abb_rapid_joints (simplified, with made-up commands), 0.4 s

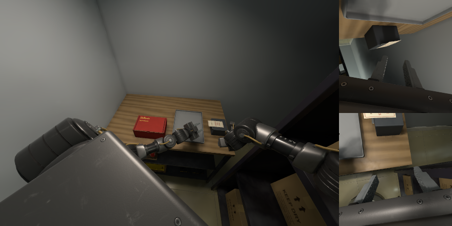R joints 79 -2 -106 74 -62 -33 -57, 603 18 185, 47 4 -88, 57 -77 27, 80. L joints 11 19 -29 85 7 -18 -5, 644 219 135, 93 -19 -32, 33 83 46, 36. Torso joints 916. Base. Head 40 46. Camera 112 52 813, 53 45 -72, 64 -77 0
T_ROB_R: MoveAbsJ [78.8,-2.2,-106.2,74.1,-61.7,-33.1,-56.6], v10, fine, tool0;
T_ROB_R: g_MoveTo 80.2;
T_ROB_L: MoveAbsJ [10.9,19.1,-28.7,84.5,6.7,-18.1,-5.2], v10, fine, tool0;
T_ROB_L: g_MoveTo 36.3;
Set_torso [916.4];
Set_base [0.0,0.0,0.0];
Set_head [40.1,46.0];

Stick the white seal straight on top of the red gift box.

T_ROB_L: MoveAbsJ [17.1,22.4,-37.8,80.6,8.4,-19.6,-25.1], v100, fine, tool0;
Set_head [40.0,46.0];
